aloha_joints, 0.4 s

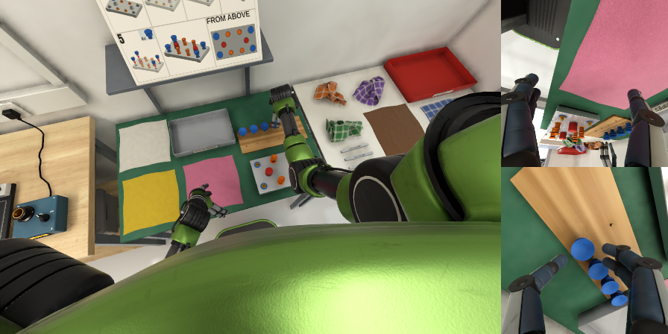R joints 5 18 72 -14 -57 -154, 617 -289 877, -8 4 -100, -89 44 9, 51, tips 0 -34 145, 12 34 146, -12 34 146. L joints -36 -35 119 -31 -50 -104, 301 83 882, 12 -32 -94, 94 35 0, 126, tips 0 75 145, 12 -74 147, -12 -74 147. Torso joints 750. Base. Head -15 69. Camera 87 -14 1730, 35 -9 -93, -26 -97 0
[-0.625, -0.605, 2.080, -0.533, -0.869, -1.813, 1.00, 0.000, 0.075, 0.145, 0.012, -0.074, 0.147, -0.012, -0.074, 0.147, 0.091, 0.311, 1.251, -0.251, -1.000, -2.696, 0.40, 0.000, -0.034, 0.145, 0.012, 0.034, 0.146, -0.012, 0.034, 0.146, 0.750, 0.000, 0.000, 0.000, -0.260, 1.199]

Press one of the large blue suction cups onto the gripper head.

[-0.625, -0.605, 2.080, -0.533, -0.869, -1.812, 1.00, 0.000, 0.075, 0.145, 0.012, -0.074, 0.147, -0.012, -0.074, 0.147, 0.093, 0.326, 1.176, -0.260, -0.941, -2.680, 0.41, 0.000, -0.035, 0.145, 0.012, 0.034, 0.146, -0.012, 0.034, 0.146, 0.750, 0.000, 0.000, 0.000, -0.260, 1.199]
